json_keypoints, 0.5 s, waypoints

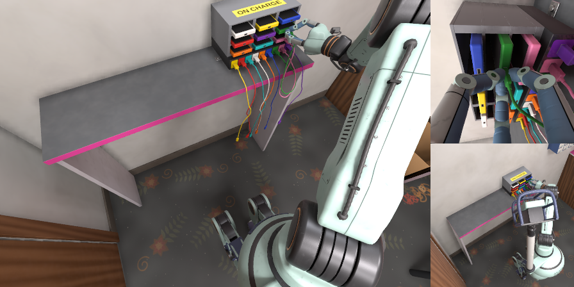R 556 -366 956, 97 18 -18, -25 41 -88, 3, tips 0 -3 144, 8 12 147, -11 6 146. Base. Head -25 62. Camera 39 183 1389, 43 -20 -88, -42 -91 0
{"arm": {"points": [440.1, -387.8, 977.7, 558.9, -370.9, 965.8, 553.2, -361.2, 945.3], "thumb": [0.0, -2.8, 144.5], "index": [7.6, 12.1, 147.0], "middle": [-10.5, 5.7, 146.2]}, "base": [0.0, 0.0, 0.000], "head": [-0.436, 1.081]}

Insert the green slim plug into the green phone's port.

{"arm": {"points": [438.1, -387.0, 977.5, 556.5, -369.3, 964.3, 551.6, -361.0, 946.8], "thumb": [0.0, -5.3, 143.8], "index": [8.9, 8.7, 145.3], "middle": [-18.3, 8.6, 147.2]}, "base": [-0.1, -0.1, 0.000], "head": [-0.434, 1.079]}
